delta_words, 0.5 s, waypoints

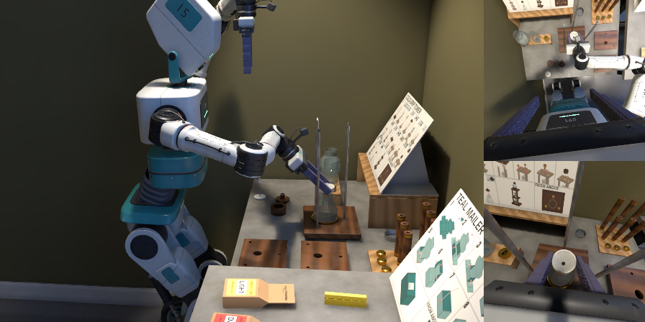R 273 681 1588, 70 71 -7, -10 0 -99, 56. L 13 278 1706, 0 100 0, -5 0 -100, 128. Base. Camera 1555, -1 34 94, 100 3 0

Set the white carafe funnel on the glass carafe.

R down 11 away 1 close 6 B500500500
